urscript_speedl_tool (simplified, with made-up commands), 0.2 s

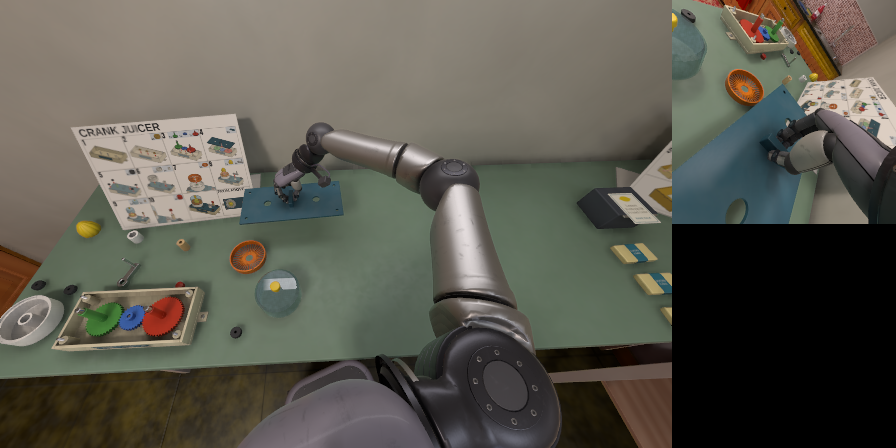R -128 512 445, 0 100 0, -99 0 -12, 6, tips 12 29 104, 18 48 106, 4 48 105, -8 36 47. Base. Head -22 55. Camera 634, 0 82 57, 100 0 0

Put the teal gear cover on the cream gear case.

speedl(in_tool([0.000, 0.000, 0.000, 0.00, 0.00, 0.00]), a=5)
rq_move(255)
set_thumb([0.000, 0.000, 0.000])
set_index([0.000, 0.000, 0.000])
set_middle([0.000, 0.000, 0.000])
set_ring([0.000, 0.000, 0.000])
set_base([0.040, 0.094, 0.55])
set_head([0.00, 0.00])
